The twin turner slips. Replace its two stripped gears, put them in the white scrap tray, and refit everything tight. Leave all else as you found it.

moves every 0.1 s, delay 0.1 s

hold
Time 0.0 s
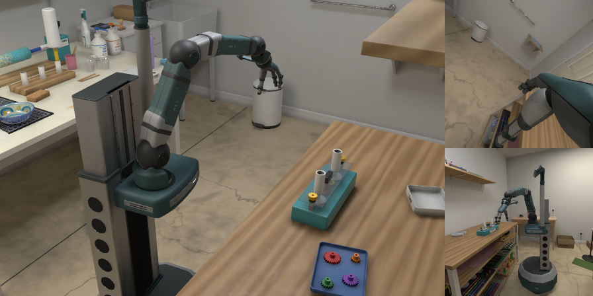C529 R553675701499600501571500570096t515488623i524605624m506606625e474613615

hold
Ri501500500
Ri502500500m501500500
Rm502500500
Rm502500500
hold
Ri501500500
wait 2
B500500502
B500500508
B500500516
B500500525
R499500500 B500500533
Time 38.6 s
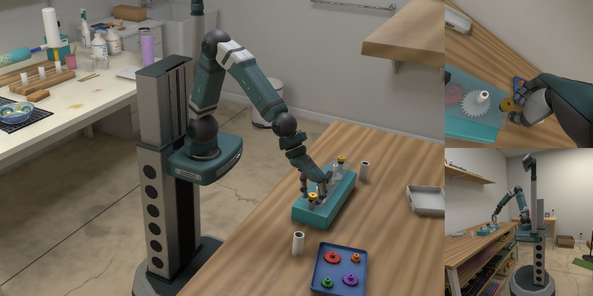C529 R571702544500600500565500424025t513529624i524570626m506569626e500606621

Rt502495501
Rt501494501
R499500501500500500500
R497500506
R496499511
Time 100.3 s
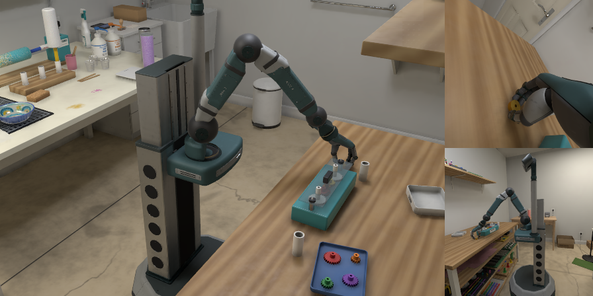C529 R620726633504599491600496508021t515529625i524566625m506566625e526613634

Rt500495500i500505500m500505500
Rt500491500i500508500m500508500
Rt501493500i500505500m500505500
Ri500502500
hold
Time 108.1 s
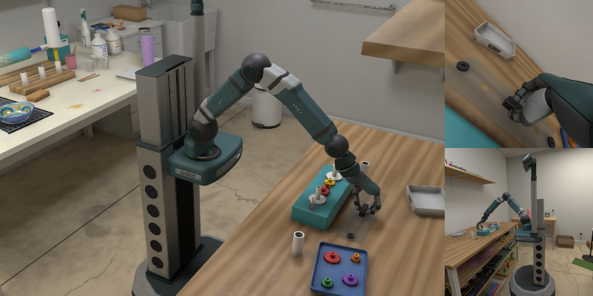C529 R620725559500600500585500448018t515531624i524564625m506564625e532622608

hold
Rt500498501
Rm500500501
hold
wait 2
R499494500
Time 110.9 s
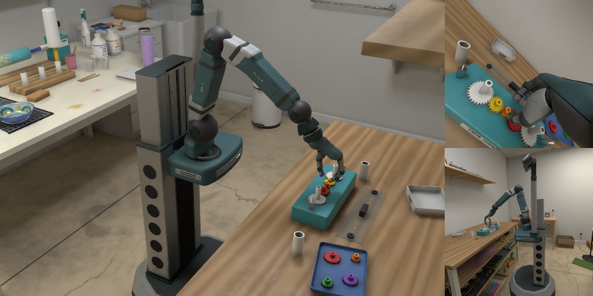C529 R592704576500600500585500448026t515526625i524568625m506568626e501605627

R500512500t500505500i500494500m500494500
R500506500t500505500i500494500m500494500
Rt500505500i500494500m500494500
Rt500505500i500494500m500494500
Rt500505500i500494500
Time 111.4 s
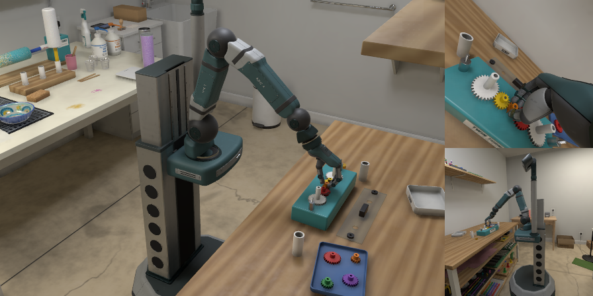C529 R592710576500600500585500448013t515532625i524561626m506560626e504606625

R500499500t500503499i499498499m500497498
R500495500t500508497i499497498m500495497
R500490500t501513495i498495497m499493496
R500487500t501514495i499494498
R500488500t501512496
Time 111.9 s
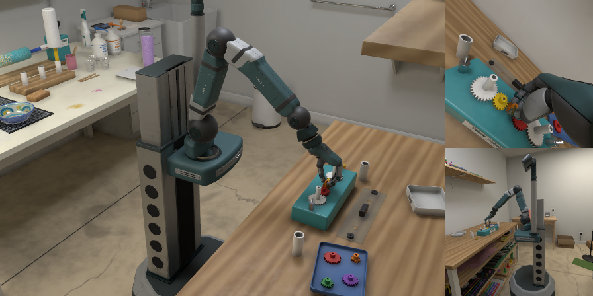C529 R592708576500600500585500448006t516536624i524557625m507557625e503606626

R500493500t500511496
hold
hold
R503495500
R508491499500499500500
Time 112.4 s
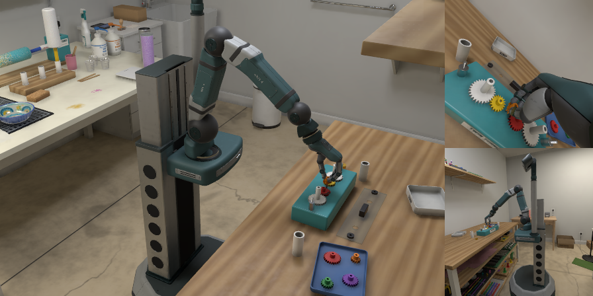C529 R592705576500600500585500448005t516537624i524557625m506556625e501605627

R522490497500498500500
R538493495500497499500
R552497494500496499500
R559500493499495499500
R562501493499495499500
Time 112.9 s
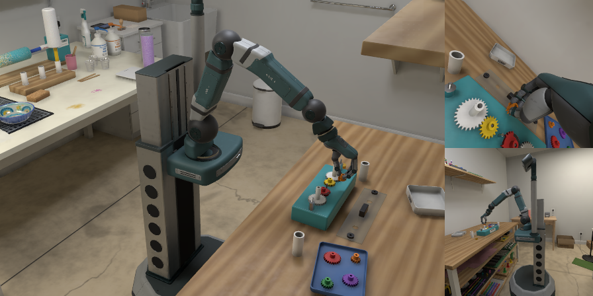C529 R607701574500600500588500452005t516537624i524557625m506556625e511608623

R563502493499496498500
R563503494499497498500
R563503493499497498500
R563503493499497498500
R562503493499497498500
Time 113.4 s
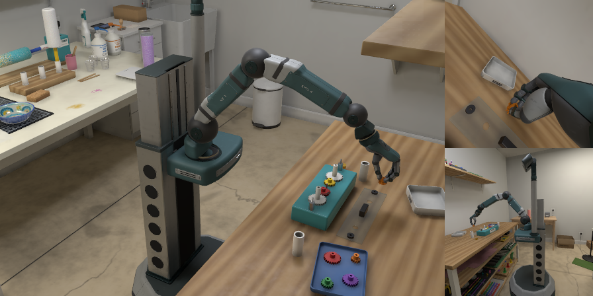C529 R640702570502600499591498459005t516537624i524557625m506556625e535622614

R561506494499497498500t498510497i498493498
R558512494499498498500
R549523494500499498500
R539532495500499498500
R525536497499499498500
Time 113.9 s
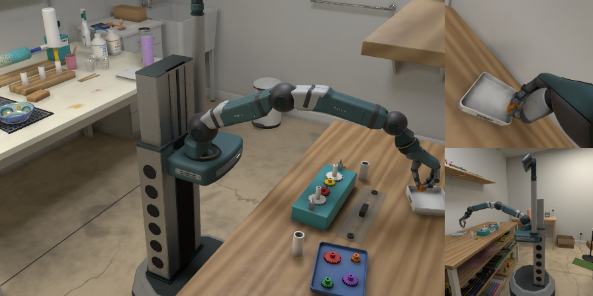C529 R670707566503600499593497463005t515536624i524556626m506556625e558651607

R513535499
R504525499
R501516499t500509497i499496498m500496498
R500508499t500503499i500499499m500499499
R500503500t500499500i500501500m500501500
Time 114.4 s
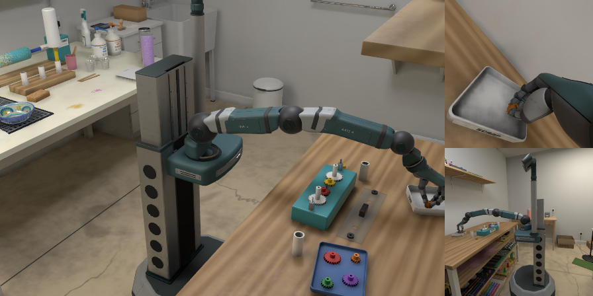C529 R677722565505600498593495464005t514536624i523556625m506556625e563667606

Rt500497500i500503500m500503500
Rt500495500i500505500m500505500
Rt500492500i500510500m500509500
Rt501494500i500508500
Rt501497500i500504500m500504500
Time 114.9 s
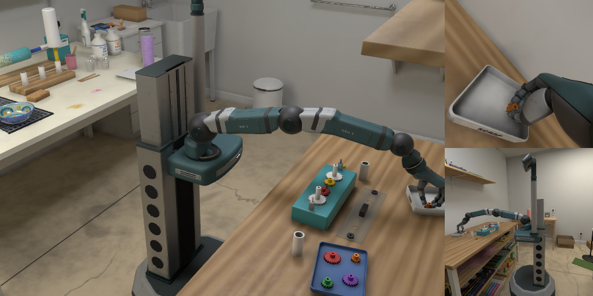C529 R677723565505600498593495464016t514531624i524562625m506562625e563667606

hold
hold
R500493500
R500486500
R499479500m501500500
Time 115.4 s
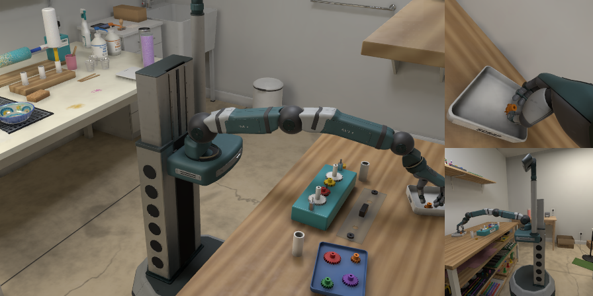C529 R677721565505600498593494464023t515528624i524566625m506566625e563666606

R497478498
R489481491500502500500
R479487482500504501500t500498500i500502500m500502500
R467492473500505501500
R458497466500507501500
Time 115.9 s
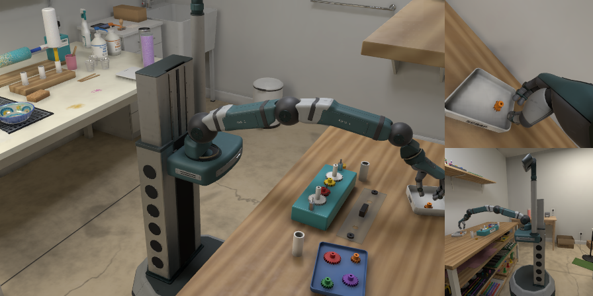C529 R670712560505600498592495460025t515527624i524567625m507567625e560658605

R452499462501508501500
R451501460501509501500
R452502459501509501500
R452502459501509502500
R451501459500509502500
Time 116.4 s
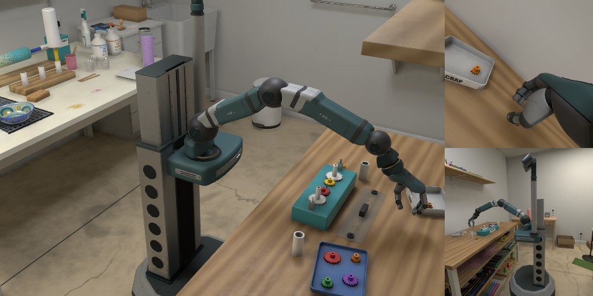C529 R646712541503600498584496446027t515526624i524568625m507568625e546640600

R450501459500509501500
R451502459500510501500
R451502458501510501500
R451501459501510501500
R451501459501510501500
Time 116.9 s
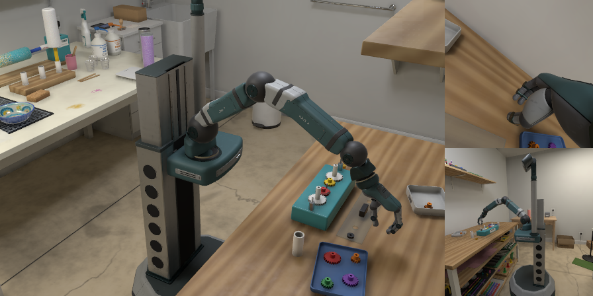C529 R620713520502600499574498432027t515526624i524568625m507568625e535632594

R455501463501509501500
R462502468500507501500
R472501476500505501500
R482501485500503501500
R491500492500502500500
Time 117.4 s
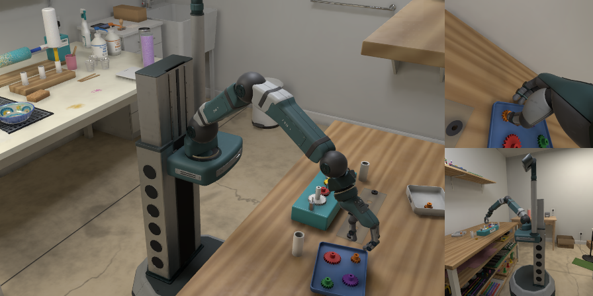C529 R601714504500600500564500423027t515526624i524568625m507568625e527631588

R496500497500501500500
hold
hold
R500504500
R500509500
R500517500
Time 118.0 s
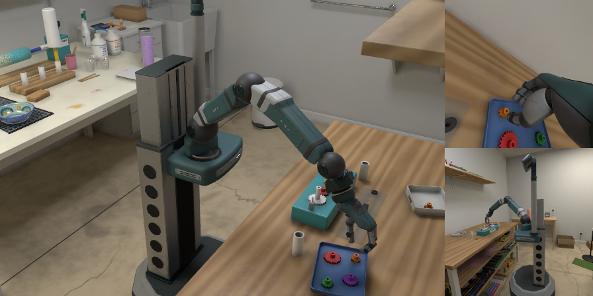C529 R599714503500600500563500422027t515526624i524568625m507568625e526631587

R499521500t500505500i500495500m500495500
R499518500
R500513500i500495500m500495500
Rt500504500i500495500m500495500
R500502500t500503500i500495500m500495500
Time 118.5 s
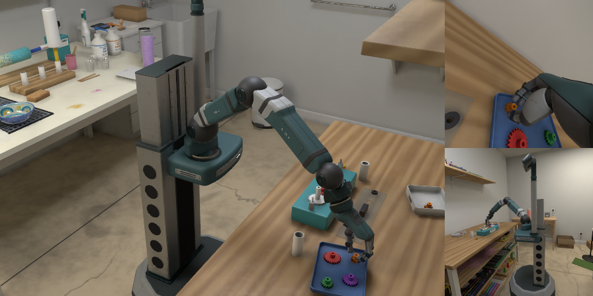C529 R599723503500600500563500422018t515530624i524563625m507564625e528633586

Rt500503500i500495500m500495500
Rt500504500i500495500m500495500
Rt500504500i500495500m500495500
Rt500499500i500499500m500494500
R500497500t500503499i499498499m500498499
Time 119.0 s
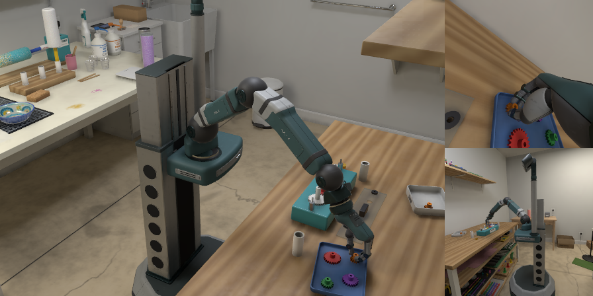C529 R599724503500600500563500422008t515533625i524557626m507557626e528634585

R500495500t501509497i499497498m500497497
R500494500t501513496i499495498
R500494500t500510497i499496498
Ri499495499m499496499
hold
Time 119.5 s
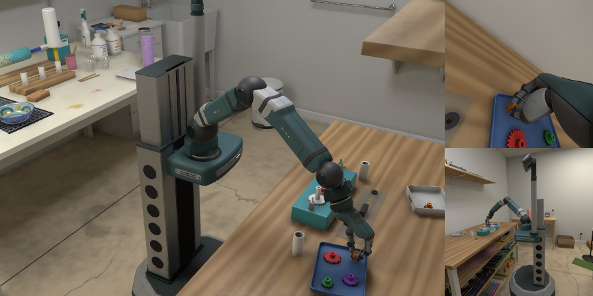C529 R599721503500600500563500422006t516535624i524556625m507556625e527633586

hold
hold
R500493501t500509498i499495498m500496498
R500485503
R499474513500499500500t501510497
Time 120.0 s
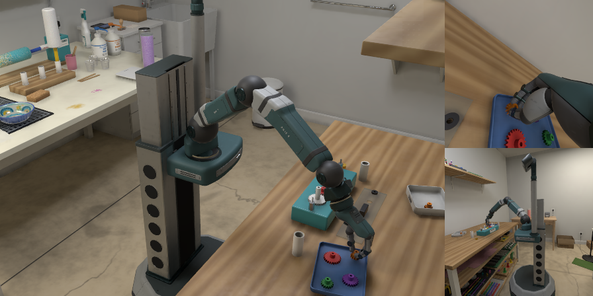C529 R599720503500600500563500422006t515535624i524556626m506556625e527632586

R497467524500498500500i499495498
R495466539500496500500
R494470551500495499500m500495498
R494476558500494499500t501511496i498493497m500494497
R494480561500494499500
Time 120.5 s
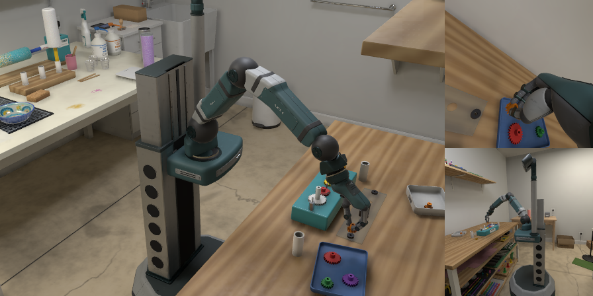C529 R598705519501600499567499426005t515535624i524556625m506556625e520620599

R494483561500493500500i498494498
R495483562500493500500i499494498
R495484562501492500500
R495485563501492499500
R495492561501491499500
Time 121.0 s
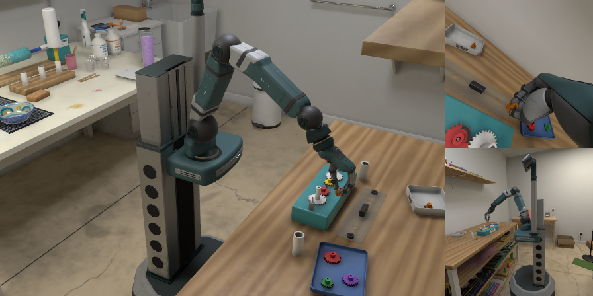C529 R594695550503600499576497435005t516535624i524556625m507555625e507608619

R495501556501491500500
R497515544501493500500
R499525530501495500500
R501525517
R501519507
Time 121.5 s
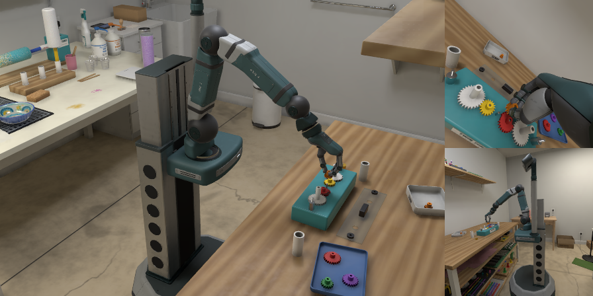C529 R592699574504600499584496445005t516535624i524556625m507555625e498605629

R501510502
hold
hold
R500500501
hold
hold
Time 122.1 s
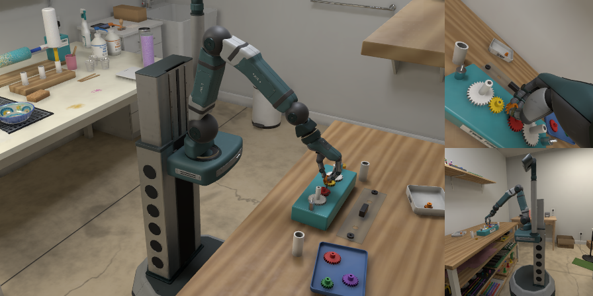C529 R592704576504600500584497446005t516535624i524556625m507555625e500605628

R500501500499499499500
R500502500498499499500
R500504500
R500505500499499500500
R500506500
R500506500
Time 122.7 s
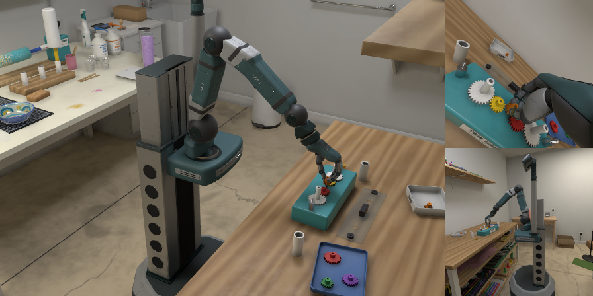C529 R592705576505600498585495447005t516535624i524556625m507555625e501605628

hold
hold
hold
hold
hold
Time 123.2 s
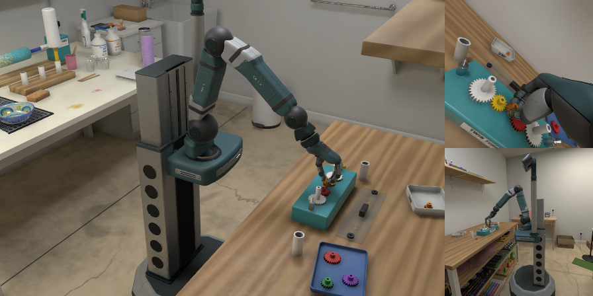C529 R592707576505600498585495447005t516535624i524556625m507555625e501605627

R500503500
R500506500
R500507500
R500507501t500508497i499495498m499496498
Rt500503499i500498499m500499499
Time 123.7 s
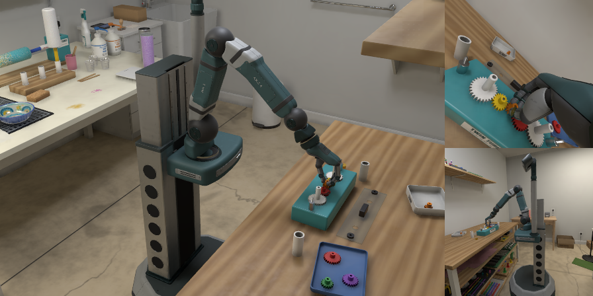C529 R592709576505600498585495447005t516535624i524556625m507555625e502606626

Rt500499500i500501500m500501500
Rt500497500i500504500m501503500
Rt500495500i500505500m500505500
R500501500t500491500i500510500m500510500
Rt500494501m500510500
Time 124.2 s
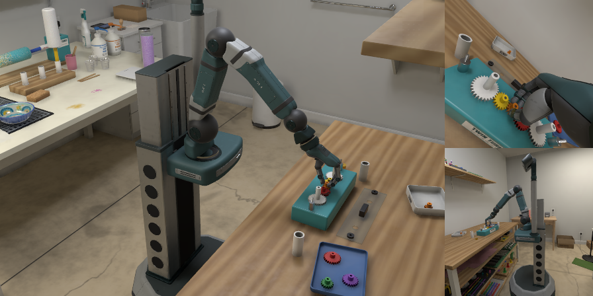C529 R592710577505600498585495448011t515533624i524559625m507559625e503606626

Rt500497500i499505500m500506500
Rm500501500
R500499500t500501500
hold
hold
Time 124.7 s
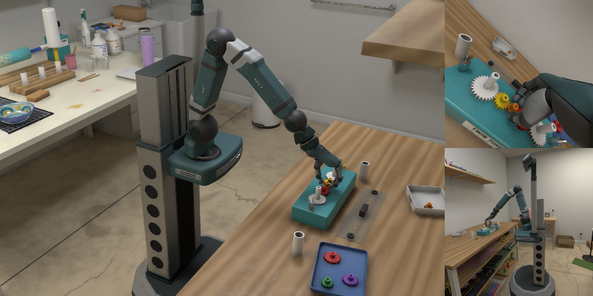C529 R592710577505600498585495448024t515527624i524567625m507567625e503606626

hold
R500496500
R499491499
R498486498500501500500
R497483495500501501500t500498500i500501500m500501500
R494483488501503502500
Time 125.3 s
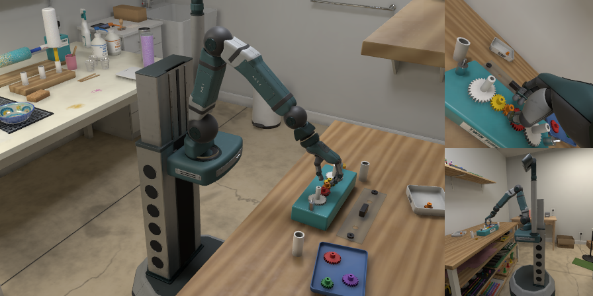C529 R591706576505600498585495447024t515527624i524567625m507567625e501605627

R491487482502504503500
R491491483502504503500
R493495488501502502500
R496498494500501501500
hold
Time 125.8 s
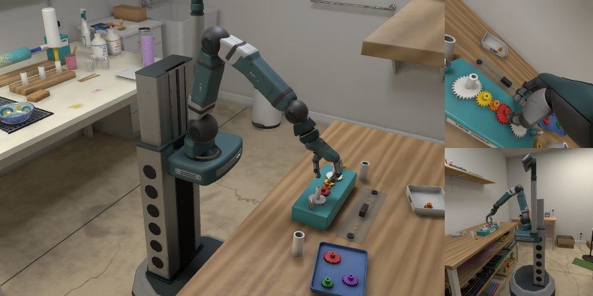C529 R588701569500600500582500442027t515526624i524568625m507568625e499605627

hold
hold
R500504499
R499509499
R499516499
R499520500t500505500i500496500m500495500
